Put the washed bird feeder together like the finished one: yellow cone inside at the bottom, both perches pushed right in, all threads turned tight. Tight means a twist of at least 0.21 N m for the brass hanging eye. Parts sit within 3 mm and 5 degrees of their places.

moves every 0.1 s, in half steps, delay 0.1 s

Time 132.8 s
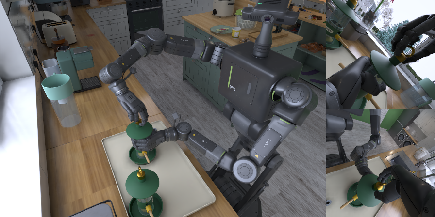C538 R471657431500600499579500438030t514524624i523569625m507570625r490540563l479539557e490603509 L465681434409506542542501591021t516473622i522433624m504441624r488434620l473421608e579688390

Rr500500502
Rt500503500i500499500m500498500r500500502
Rt500505500i500496500m500496500
R504498501
R504498501502502501500t500504500i500497500m500496500
Rt500499500i500496500m500496500
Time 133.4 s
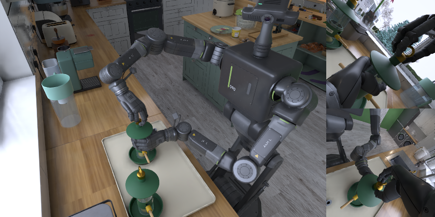C538 R471657432500600499578500438024t515528624i523566625m507566625r490540566l479539559e490603509 L465681434409506542542501591021t516473622i522433624m504441624r488434620l473421608e579688390

R502498499500502500500m500498500
R502498499500504500500i500496500m500501500
R502498501500510500500t502514497i499497499m499495498r500500499l500500499
R502498501500514500500t503525492i499491497m499489496r500500497l500500498
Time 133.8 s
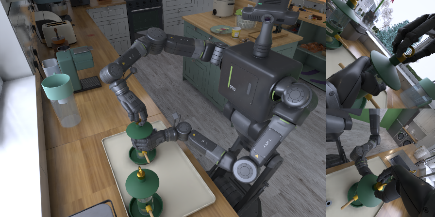C538 R471657431500600500577500436023t514526624i524563625m507565625r490540566l479539559e490603509 L465681434409506542542501591021t516473622i522433624m504441624r488434620l473421608e579688390

R502498501500524500500t503522493i499492497m499490496l501500497
R502498499500532500500t503521493i499490497r500500497
R502498499500538500500t504524492i498489496m499488495r500500497l501501497
R502498499500540500500t505527490i498488496m499486494
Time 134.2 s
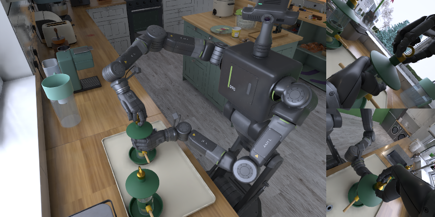C538 R471657432500600500566500425018t513530624i524562625m506564625r490540563l479539557e490601514 L465681434409506542542501591021t516473622i522433624m504441624r488434620l473421608e579688390

R502496499500540500500t507530488i497488495m499485493r500500497l500500498
R501496498499536502500t509531487i497488495m500484493r500500497l500500498
R499496498499528502500m500483492l500500498
R499496498500524500500i498489496r500501497l500501498
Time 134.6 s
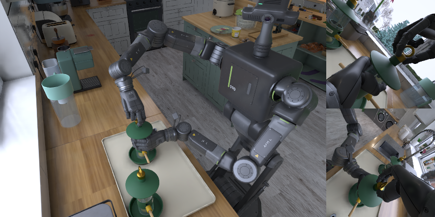C538 R472657432500600500543500410017t509531623i523560624m506565625r490540560l479539554e491597520 L465681434409506542542501591021t516473622i522433624m504441624r488434620l473421608e579688390

R499496498500518500500
R499496498499512502500t514530487m497482492l500501499
hold
Rt515530487r500501499l500501499
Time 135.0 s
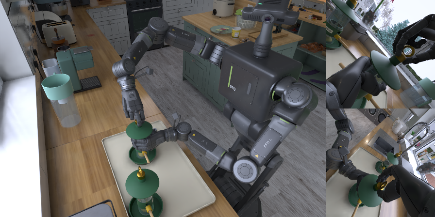C538 R472657432500600500532500405016t508531623i524559624m508565625r490541557l479540552e492595522 L465681434410506542542501591021t516473622i522433624m504441624r488434620l473421608e579688390

hold
Rt516530487l500501499
Rr499501499
Rt508516495i499495498m500490496r500501500
R498496499500502500500t499500500i500499500m501500500r500499500
Rt499499500i499500500m501501500r500499500
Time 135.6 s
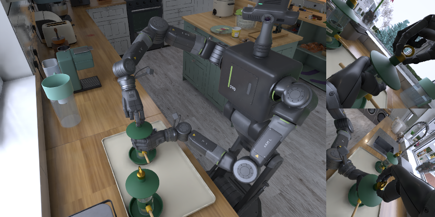C538 R472657432500600500531500405017t509531623i524560624m505565625r490542556l478542551e492595523 L465681434410506542543501591021t516473622i522433624m504441624r488434620l473421608e579688390

Rt499498500i499501500m500501500
R501498498t500498500i499502500m500502500
Rt500498500i500502500m500502500
Rt503495500i500505500m500504500r500500502l501498502
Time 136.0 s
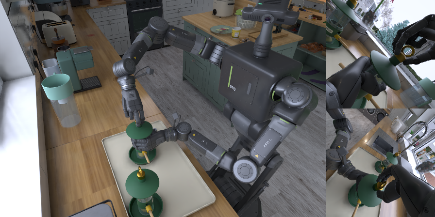C538 R472657432500600500531500405022t508528623i524563625m506568625r490541556l478542551e492595523 L465681434409506542542501591021t516473622i522433624m504441624r488434620l473421608e579688390

Rt505496501i500507500m500502500r500499506l500499502
Rt505497501i499507500m501500500r500499505l501498506
Rt504499501i499503501m500499500l500499504
Ri500500501m500499500r500500502l500499502
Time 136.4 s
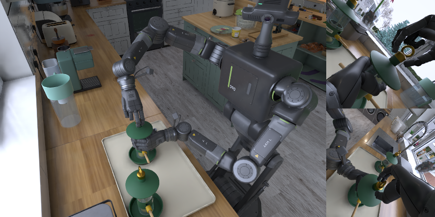C538 R471657432500600500531500405031t513524624i524570625m506570625r490540561l478540555e492595523 L465681434409506542542501591021t516473622i522433624m504441624r488434620l473421608e579688390

Rr500500502l501499503
Rt501500500r500500502
Rr500500502
Rr500500502
Rt500498500i500502500m500502500r500500502l500500501 L504508499t500479495i499511498m501508497r500504499l500502500
R502496499t500492500i500507500m500508500 L504504499t500493499i500504500m500503499r500501500l500501500
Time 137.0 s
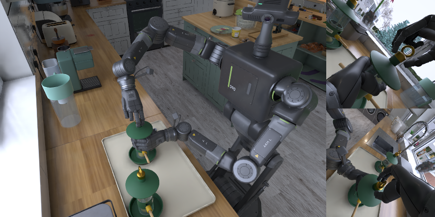C538 R471657432500600500531500405031t515524625i524570626m506570625r490540564l479539558e492595523 L465681434409506542542501591021t516473622i522433624m504441624r488434620l473421608e579688390

Rt500490500i500509500m500510500 L504500499t500501500i500499500m500499500r500499500l500499500
L504498499r500499500l500498500
Lt500500499i500499500m500498500r500498500l500498500
Lt500501500i500499500m500498500r500498500l500497500
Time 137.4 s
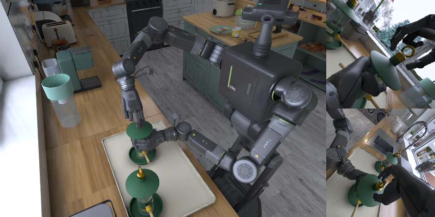C538 R471657431500600500531500405048t515515625i524578626m506579625r490540566l479539559e492595523 L465681434409507542542500591026t516476623i522430624m504439625r488432621l473420608e579688390

R504494501 Lt500505500i500494500m500492500r500493500l500495500
R504482499 Lt499514502i499486501m500482500r500491501l499491500
R502466499 Lt499520502i499478501m500478501r500485501l499489499
R502456499 Lt499521502i499480501m500477501r500483501l499488497
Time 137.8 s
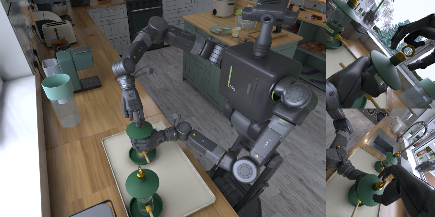C538 R471656432500600500531500405050t515514625i524579626m506580625r490540566l479539559e492594523 L465681434409507542542500591039t516481623i522424625m504431625r488426621l473414608e579688390

R504456501e510478501 Lt500517500i500486500m500481500r499482500l500491497
R507460514496500501500 Lt500508500i500494500r499487500l500495498
R511462530491500502500 Li500499500
R514468547487500503500 Ll500501501
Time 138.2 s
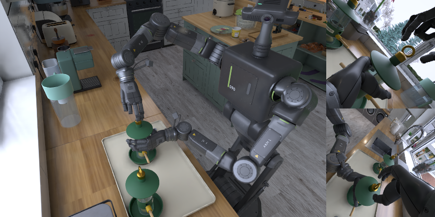C538 R472647433500600499531499405050t515514625i524579626m506580625r490540566l479539559e494591524 L465681434409507542542500591085t515504625i521403626m504405625r488405622l472401605e579688390

R517474554484500504500
R517480554484500504500
R515484545487500503500
R509490527491500502500 L508498494
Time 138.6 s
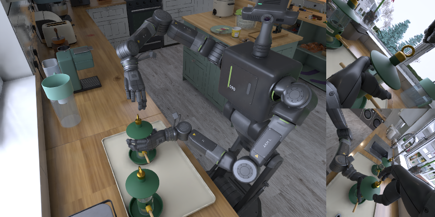C538 R474642443497599488531490405050t515514625i524579626m506580625r490540566l479539559e497591540 L465681435409507542542500591085t515504625i521404626m504404625r487403622l472402606e579688390

L515498490
L524498488e511502482
L531498485e516502477
L547496479
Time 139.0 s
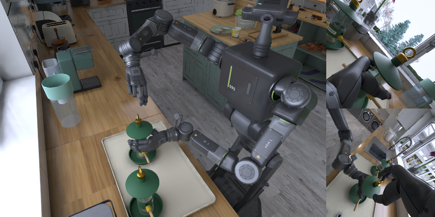C538 R475641446497599484531486406050t515514625i524579626m506580625r490540566l479539559e498593545 L467681433409507541541500591085t515504625i521404626m504404625r487403622l472402606e581689388

R504496501 L563496473e556518476
L575490466e578532486
L578480465e589538499
L569474467e576530502
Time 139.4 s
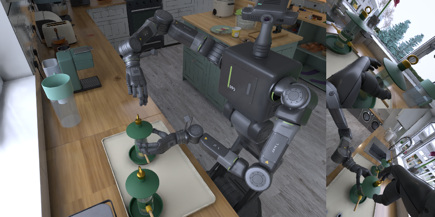C538 R475641446497599484531486406050t515514625i524579626m506580625r490540566l479539559e499593545 L479680428409507542542500591085t515504625i521404626m504404625r487403622l472402606e592692383

L552474475e551514495
L528484487
L510492494
hold
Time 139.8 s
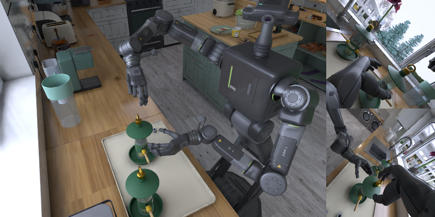C538 R475641446497599484531486406050t515514625i524579626m506580625r490540566l479539559e498593545 L490676423409507542542500591085t515504625i521404626m504404625r487403622l472402606e604696383

hold
hold
hold
hold
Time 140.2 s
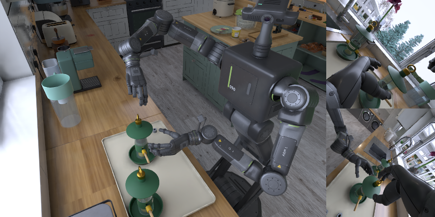C538 R475641446497599484531486406050t515514625i524579626m506580625r490540566l479539559e498593545 L490676423409507541542500591085t515504625i521404626m504404625r487403622l472402606e604696382

R504496499 L502498499
hold
hold
hold
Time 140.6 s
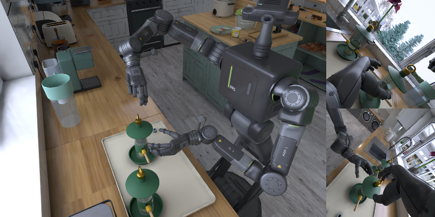C538 R475641446497599484531486406050t515514625i524579626m506580625r490540566l479539559e499593545 L490676423409507542542500591085t515504625i521404626m504404625r487403622l472402606e604696382

hold
hold
hold
hold
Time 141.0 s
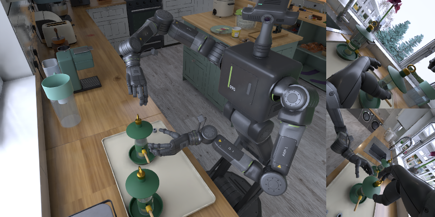C538 R475641446497599485531486406050t515514625i524579626m506580625r490540566l479539559e499593545 L490676423409507542542500591085t515504625i521404626m504404625r487403622l472402606e604696382

done
